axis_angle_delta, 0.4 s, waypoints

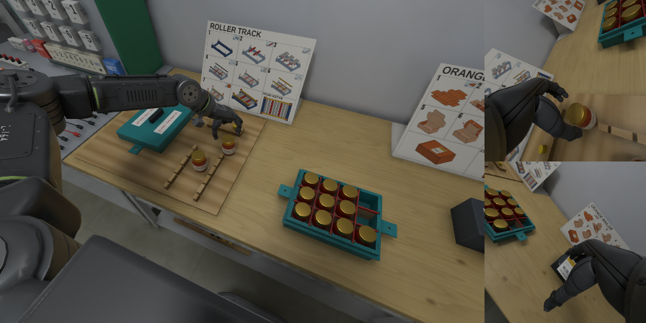R 356 -422 243, 0 0 -100, 97 25 0, 81, tips 13 -10 103, 18 89 104, 3 90 105, -11 90 102, -24 88 86. L 555 265 98, 1 0 -100, -71 71 -1, 59, tips 13 -3 104, 20 -75 106, 5 -75 105, -9 -34 55, -18 -33 50. Base. Head 23 52. Camera 121 29 585, 56 24 -79, 39 -92 0

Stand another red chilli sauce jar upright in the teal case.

right position: 0.0 0.0 0.0; rotation: -0.36 -0.84 -0.40 0.3
left position: 0.0 -0.3 -1.1; rotation: 0.75 -0.62 0.21 1.0; gripper: 5.0; thumb: 0.0 -0.5 0.0; index: 0.0 0.4 0.0; middle: 0.0 0.5 0.0; ring: 0.0 0.0 -0.1; little: 0.0 0.0 -0.1
base: 0.0 0.0 0.0
head: 0.2 0.0
